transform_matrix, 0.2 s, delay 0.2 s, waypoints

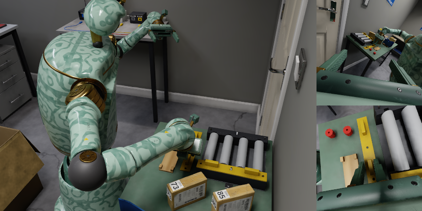R 453 -271 47, 19 51 -84, 94 -34 0, 24. L 409 331 237, 25 -95 -17, -95 -28 17, 110. Base. Camera 358 -1017 760, 0 83 -56, 100 -3 -4
right matrix: 0.289 0.939 0.188 0.453 0.790 -0.345 0.507 -0.271 0.541 0.002 -0.841 0.047; gripper: 0.024
left matrix: 0.210 -0.946 0.248 0.409 -0.116 -0.276 -0.954 0.331 0.971 0.172 -0.168 0.237; gripper: 0.110
base: 0.000 0.000 0.000

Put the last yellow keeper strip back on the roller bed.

right matrix: 0.292 0.937 0.191 0.454 0.789 -0.349 0.506 -0.271 0.541 0.003 -0.841 0.023
left matrix: 0.210 -0.945 0.250 0.409 -0.116 -0.278 -0.954 0.331 0.971 0.171 -0.168 0.237
